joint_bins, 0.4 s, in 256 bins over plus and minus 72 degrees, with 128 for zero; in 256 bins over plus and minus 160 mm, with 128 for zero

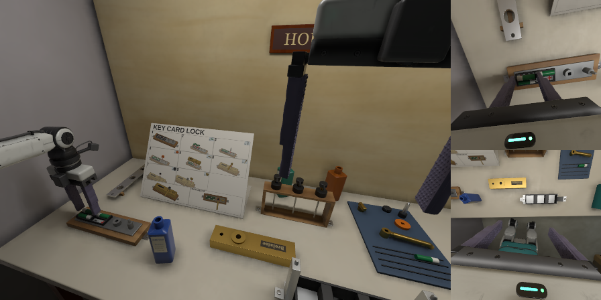R joints 144 9 -106 78 -37 98 -116, 373 -11 393, 0 0 -100, 0 -100 0, 128. L joints 99 81 -109 60 97 -82 -12, 392 667 53, 0 0 -100, 16 -99 0, 59. Torso joints 362. Base. Camera 153 39 521, 80 38 -45, 43 -90 0

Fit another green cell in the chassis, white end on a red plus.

128 128 128 128 128 128 128 255 130 128 129 128 127 125 128 128 128 128 128 128
